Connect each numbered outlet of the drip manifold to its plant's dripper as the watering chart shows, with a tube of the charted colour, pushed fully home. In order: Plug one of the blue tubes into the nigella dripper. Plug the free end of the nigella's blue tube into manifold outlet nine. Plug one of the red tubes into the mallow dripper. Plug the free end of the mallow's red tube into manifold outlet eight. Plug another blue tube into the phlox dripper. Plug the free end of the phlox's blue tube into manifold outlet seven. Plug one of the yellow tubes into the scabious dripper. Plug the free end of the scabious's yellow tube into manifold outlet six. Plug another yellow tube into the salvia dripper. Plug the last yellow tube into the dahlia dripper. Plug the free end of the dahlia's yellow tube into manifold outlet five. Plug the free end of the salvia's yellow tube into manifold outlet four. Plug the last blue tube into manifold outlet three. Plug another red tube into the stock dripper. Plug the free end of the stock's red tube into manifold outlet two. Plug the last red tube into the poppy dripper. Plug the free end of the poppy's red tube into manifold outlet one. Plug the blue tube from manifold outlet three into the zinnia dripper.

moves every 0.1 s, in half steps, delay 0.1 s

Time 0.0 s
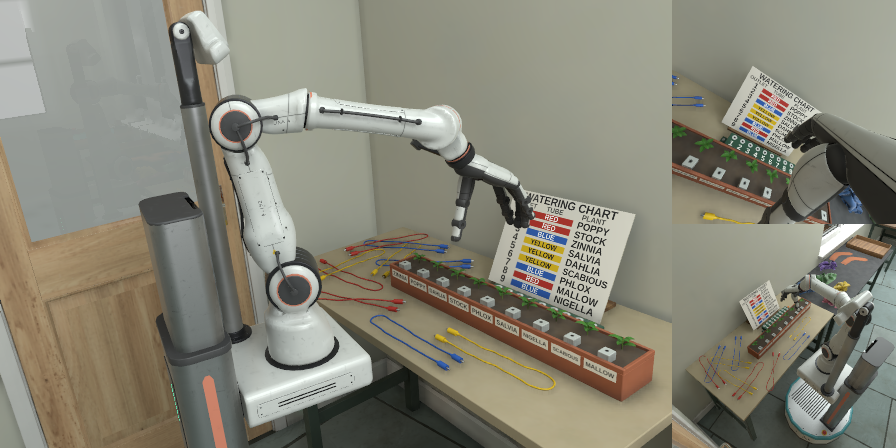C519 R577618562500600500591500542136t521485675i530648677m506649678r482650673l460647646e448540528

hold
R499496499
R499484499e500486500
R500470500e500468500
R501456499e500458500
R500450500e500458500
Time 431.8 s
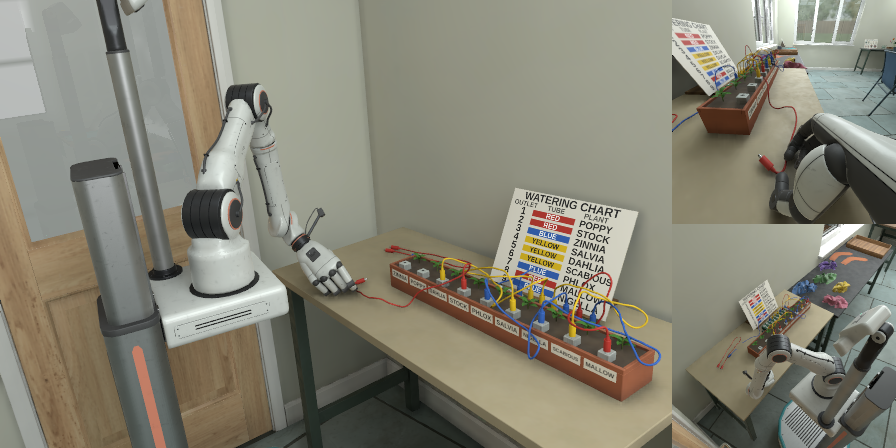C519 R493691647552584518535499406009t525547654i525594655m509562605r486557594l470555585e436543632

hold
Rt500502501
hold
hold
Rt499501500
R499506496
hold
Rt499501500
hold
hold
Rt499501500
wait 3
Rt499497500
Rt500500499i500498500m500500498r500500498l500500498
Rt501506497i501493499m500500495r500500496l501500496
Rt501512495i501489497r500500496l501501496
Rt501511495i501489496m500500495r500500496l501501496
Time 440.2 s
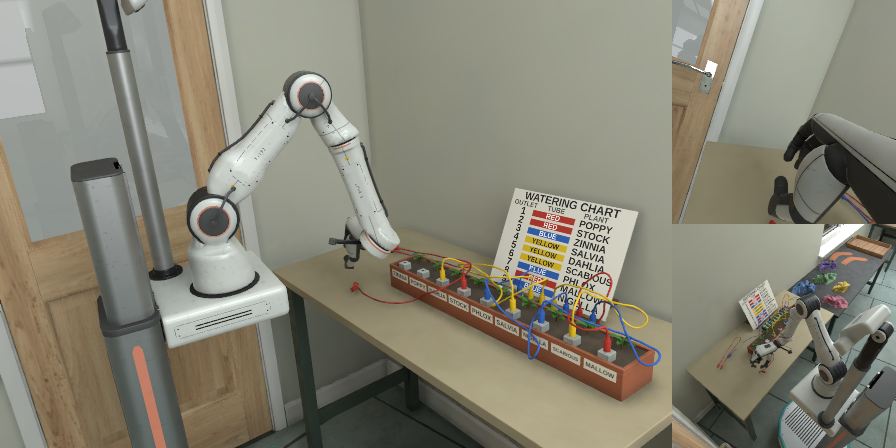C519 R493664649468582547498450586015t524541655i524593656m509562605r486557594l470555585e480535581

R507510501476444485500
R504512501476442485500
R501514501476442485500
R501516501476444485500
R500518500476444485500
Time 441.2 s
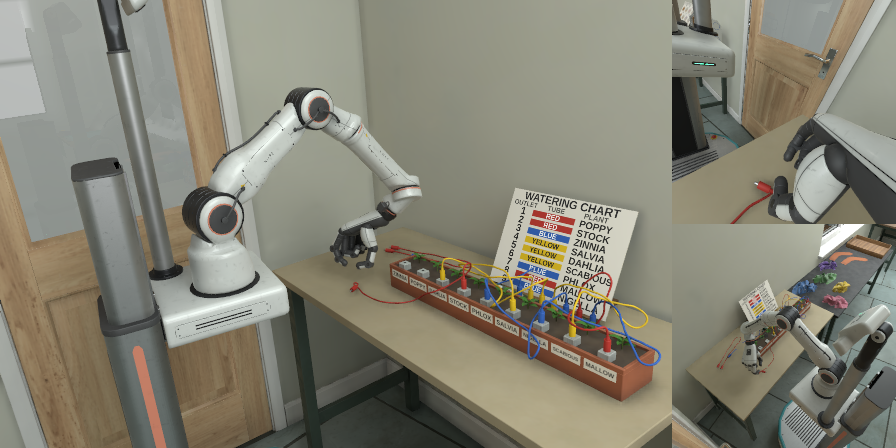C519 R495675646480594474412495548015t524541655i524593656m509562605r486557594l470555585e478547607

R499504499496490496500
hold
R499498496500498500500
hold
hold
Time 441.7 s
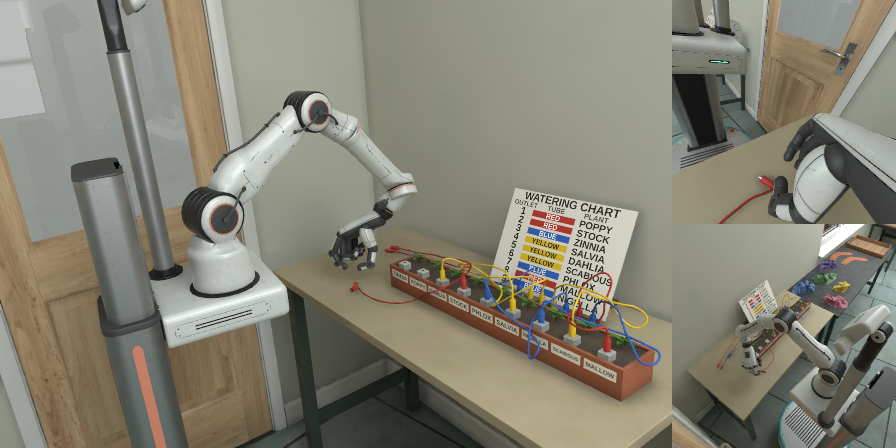C519 R496676645486593467408500538015t524541655i524593656m509562605r486557594l470555585e477549611

R500506492496508496500t500503499i500497500
R500512486489516492500t500502499i500498500
R501514484487520490500t501506498i501494498m500500497r500500497l501501498
R501512487487520490500t500503500i500497500m499500500r500500501l501500500
R501512484486518489500t501503499i501495499m500500499r500500499l500500499
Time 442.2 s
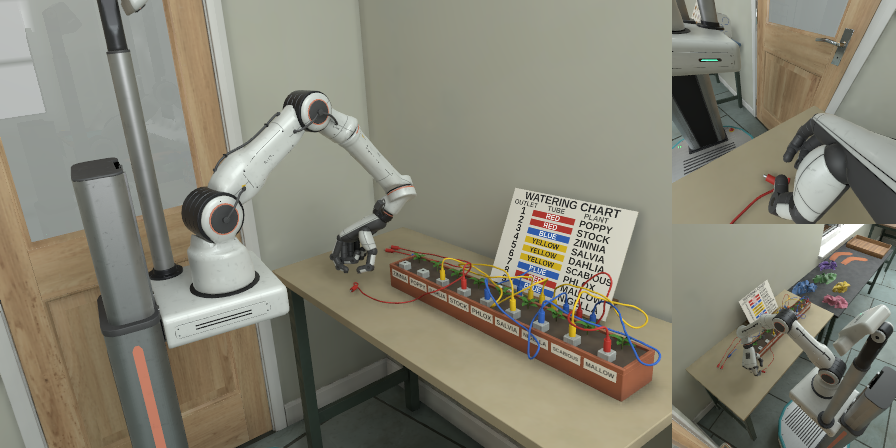C519 R496679643487592462412507547011t524544654i525590656m509562604r486557593l470555584e477548610

R500516486488516489500t500498501i500500501m500500502r500500501l500500501
R498528490494510492500t500501499i500497499m500500501
R500540494t500499501i500501501m500500502r500500501
R499538499
R499528499
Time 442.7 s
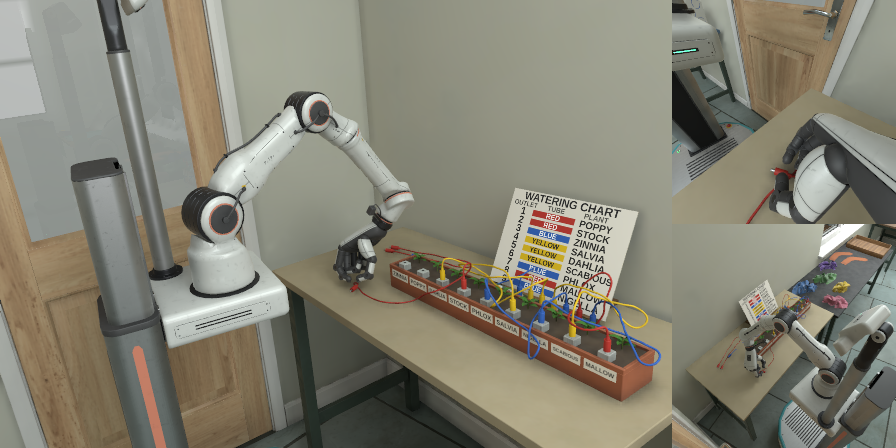C519 R496686640488589455419518556007t525546654i525587656m509561605r486557593l470556584e478550611

R499518499
R500512497
R500508497i499501501
Rt500506500i500497501
hold
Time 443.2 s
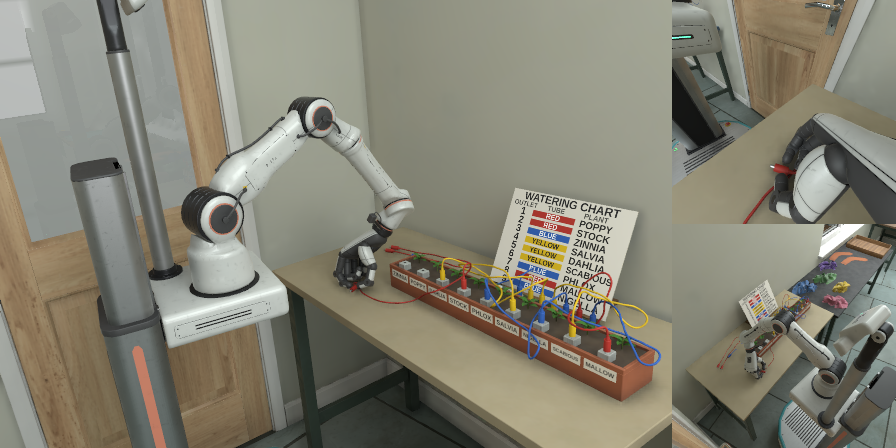C519 R496690640488589456419517556008t525545655i526586655m509561606r486557594l470556584e479553612

hold
R501504496t499503500i499498502
Ri499498502
Rt500498500i499501502
Rt501504497i500497499m500500498r500500499l500500499
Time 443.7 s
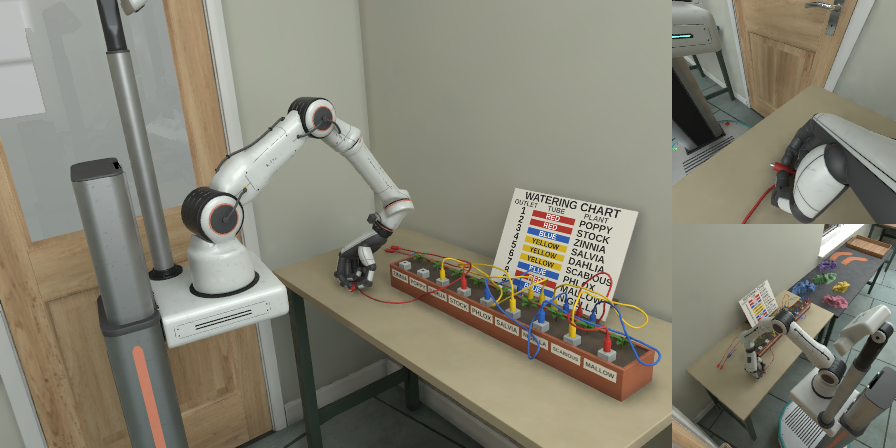C519 R496690640488589456419517556000t524551655i526582655m509561606r486557594l470556584e479553612

Rt501511495i501492497m500499495r500500496l501500496
Rt502515493i502488494
Ri502489495m500500495r500500496l501501496
Ri502488495m500500495r500500496l501501496
Rm500500495r500500496
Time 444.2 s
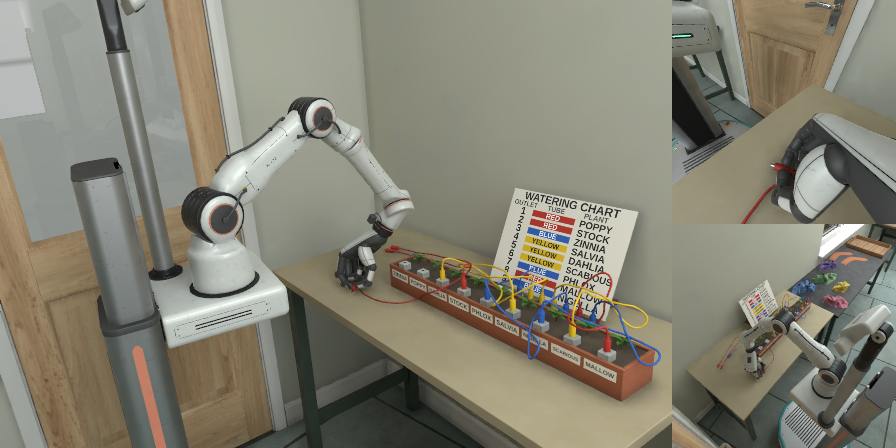C519 R496691640488589456419517556000t525553654i526581655m509561600r486557589l470556580e479553612

Rm500500496r500501496l500501497
Rm500500496r499501496l500501497
Rm500500496r499501496l500501497
hold
R501502496t502515493i503487494m500501497r500502498l500501498
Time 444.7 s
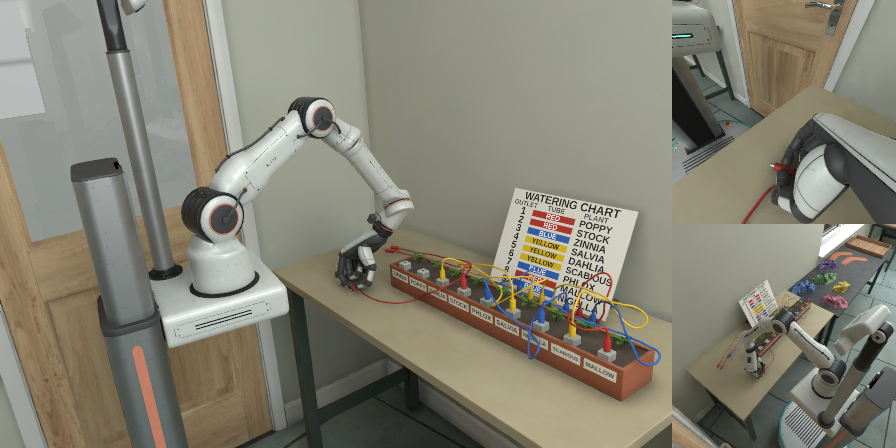C519 R496691640488589456419517556000t525553654i526581655m509561593r486558583l470558575e479553612

R501496496t502516492i503485493m500502498r500502498l500501498
R500486494t502517492i503484492
R499472496t502516492i502485492m500502499r499502498l500501499
R497458500500504500500t501511494i501489494m500502498l500501499
R492444514506524497500t500507496i500493496r500502498
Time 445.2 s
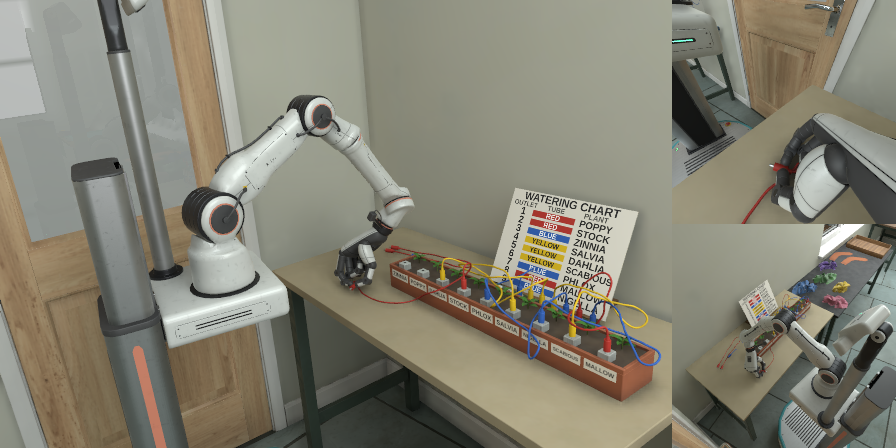C519 R496689640488589455419517556000t525553654i527580656m509563590r486559580l469559572e478551611

R486436529511544494500t501508496i501492496r500501499
R485444530514554494500i501492496
R486460526514558494500t501511495i501490495m500499501
R488472524514558494500t502512494i502489494
R488480524514558494500t502514493i503487493
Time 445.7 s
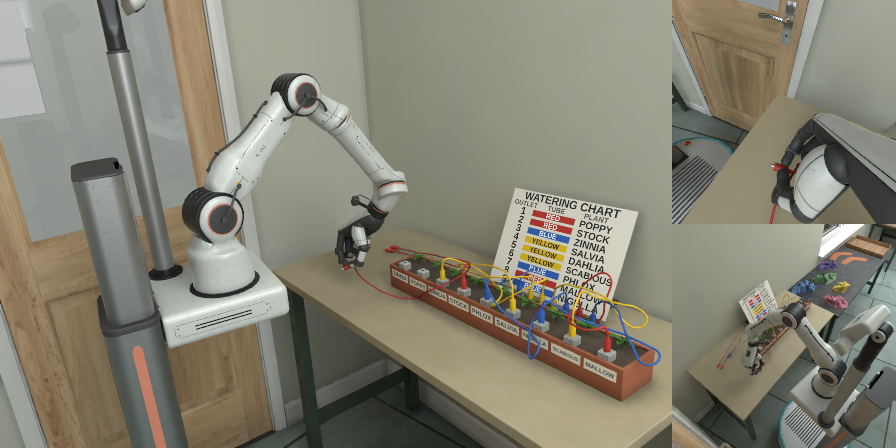C519 R493674647479593470447515584000t525553654i526580656m509564588r486561579l468560572e471535601

R485484524514560494500t502516492i503485492
R485486524514558494500t502518491i503484490
R485490527514558494500
R485492527511560494500t502517491i502483490
R485494524508556494500
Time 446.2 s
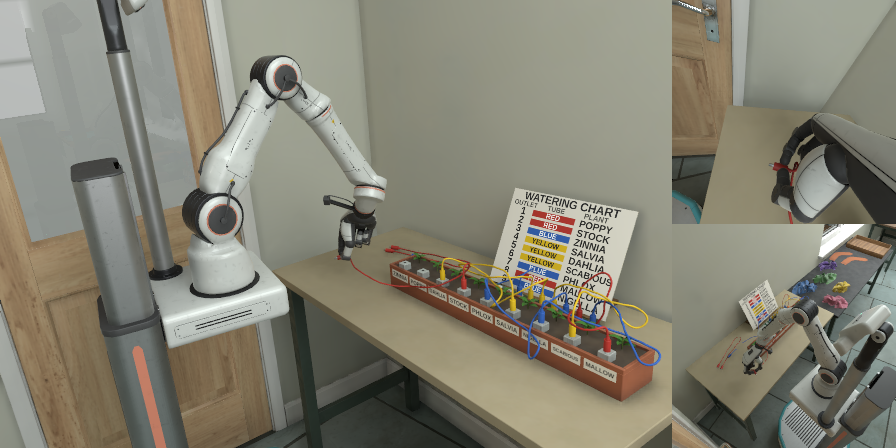C519 R489670657474596495500505600000t525554654i530581656m509564589r486561579l468560572e461524593

R483496523507552496500
R485498521506546497500
R486498523506544497500
R488496524503540497500
R485496524501536499500
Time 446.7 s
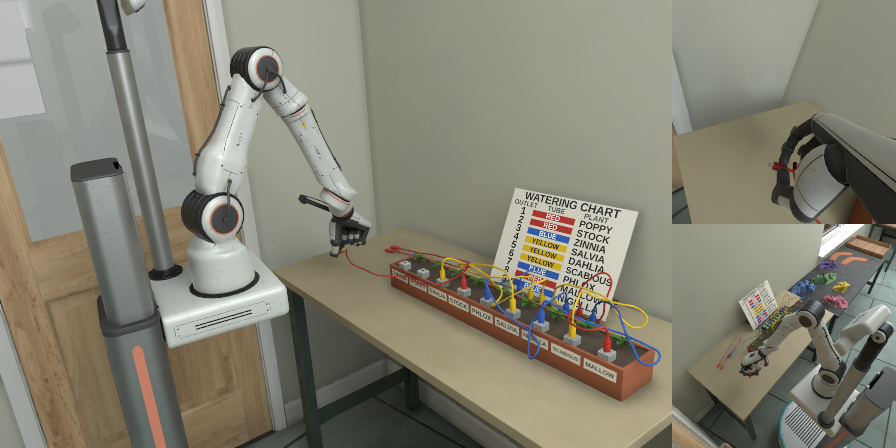C519 R486669665478597512546499589000t525554654i531580656m509564589r486561579l468560572e451519592

R484496529501532499500
R482498530500528500500
R482498530500522503500t503517491
R484498529501516501500
R489498523500510500500
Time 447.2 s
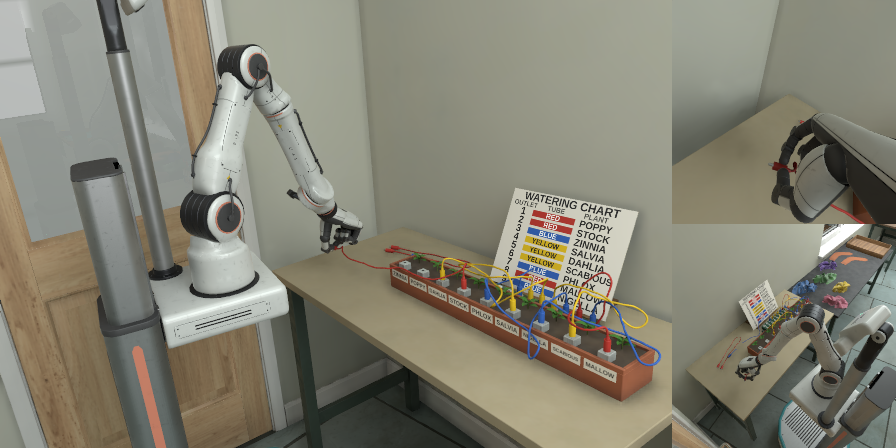C519 R482669672482597518568500573000t525554654i531580656m509564589r486561579l468560572e444518596

R495498511
hold
Rt504514493i498486491
Rt503509496i497490494m500501499
Rt503507497i498492495
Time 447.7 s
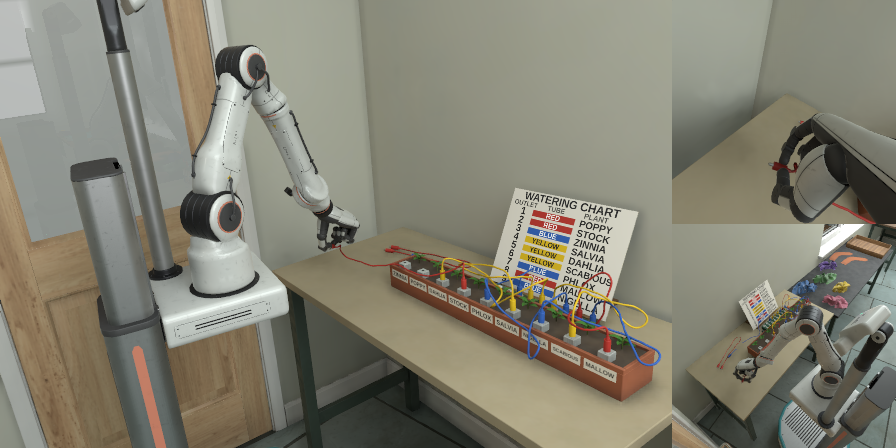C519 R480669676482597519573500569000t525554654i530581656m509564589r486561579l468560572e442518597

hold
Ri501493496
hold
hold
hold
